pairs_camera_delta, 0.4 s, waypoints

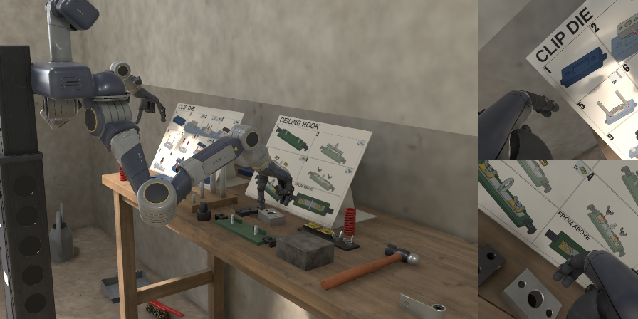R 99 125 1542, 0 98 22, 81 -13 57, 64, tips 15 7 124, 24 86 126, 6 86 125, -10 40 66, -21 39 60. L -365 -163 2187, 0 98 22, -82 13 -56, 96, tips 15 12 123, 23 -106 124, 6 -106 125, -10 -40 66, -22 -39 60. Base. Camera 526, 0 -98 -22

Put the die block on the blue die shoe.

R: position x=-4 y=+5 z=+17 rotation rx=+0.0 ry=+12.4 rz=+2.9 grip=+1 thumb thumb_x=+0 thumb_y=+0 thumb_z=+0 index index_x=+0 index_y=+0 index_z=+0 middle middle_x=+0 middle_y=+0 middle_z=+0 ring ring_x=+0 ring_y=+0 ring_z=+0 little little_x=+0 little_y=+0 little_z=+0 | L: position x=+0 y=+0 z=+0 thumb thumb_x=+0 thumb_y=+0 thumb_z=+0 index index_x=+0 index_y=+0 index_z=+0 ring ring_x=+0 ring_y=+0 ring_z=+1 little little_x=+0 little_y=+0 little_z=+0 | base forward=+0 left=+0 turn_left=+0.0
